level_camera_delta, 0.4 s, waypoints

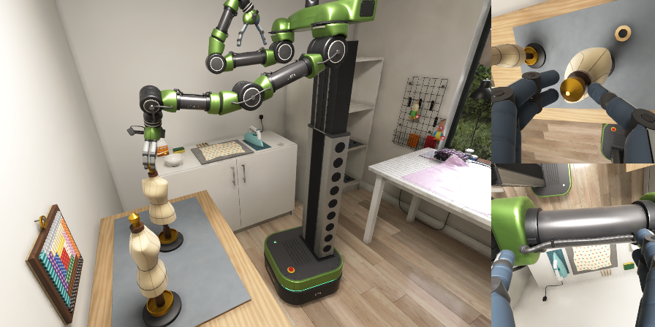R 36 -27 1450, 0 100 0, -96 0 -29, 126, tips 0 -75 146, 12 74 147, -12 74 147. L -368 369 798, -14 93 -35, -22 32 92, 31, tips 0 25 146, 12 -23 146, -12 -23 147. Base. Camera 1599, -2 43 90, 100 5 0

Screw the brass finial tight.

R500500500 L498500499523389509499t500500500i500501500m500500500 B499500500
